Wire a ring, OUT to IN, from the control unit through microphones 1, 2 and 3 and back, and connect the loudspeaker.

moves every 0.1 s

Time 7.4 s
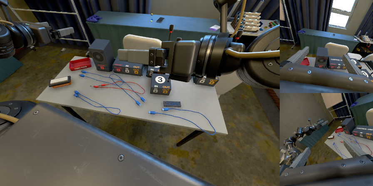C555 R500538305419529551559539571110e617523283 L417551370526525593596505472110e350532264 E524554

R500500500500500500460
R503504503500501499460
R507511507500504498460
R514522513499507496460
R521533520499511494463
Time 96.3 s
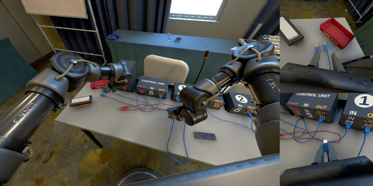C549 R549639339484577561597500526015e599551333 L441638382446573543562500578036e444553318 E491548

R554501499500507500500e603531438
R554500500500507500500
R555499500500507500500
R555498500501507500500
R555498499501507500500
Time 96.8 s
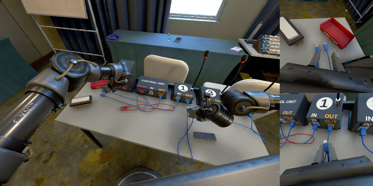C549 R579639339493578563599500512015e644562296 L441638382446572543562500578036e444553318 E491548

R555498497501507500500
R554499495501508500500
R554500493500508500500
R553500490500507500500
R552500488500507500500
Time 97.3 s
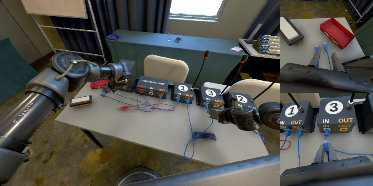C549 R608638336501577563600500498015e657555263 L441638382446572543562500578036e444553318 E491548

R553500486500508500500e505485455
R552500485500508500500e503489457 L500500500
R552500484500508500500
R551500484500507500500
R548500487500507499500
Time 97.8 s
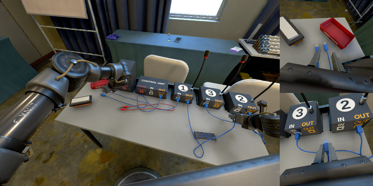C549 R637638328510577563599500484015e659548241 L441638383446572543562500578036e444553318 E491548

R540503495500507499500
R530506504500506500500
R520508512500505500500
R511508515500504500500
R505506512500503499500
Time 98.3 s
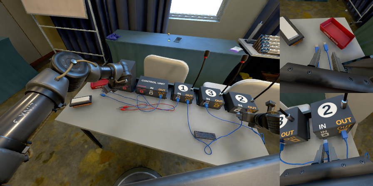C549 R649642332516577561597500475015e659548242 L441638382446572543562500578036e444553318 E491548

R502503507500502499500
R501501503500501500500
hold
hold
hold
R501499504 L495505503500499500500
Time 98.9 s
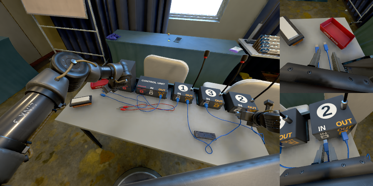C549 R650642333517577561596500473015e659549245 L441638382446572543562500578036e444553318 E491548

R504499508 L490511508
R504499511 L486518512500498500500
R503499512 L485521513501497500500e501529498
R503500511501500500500 L487520510e499529498
R503499511 L490516507500499500500e499523497
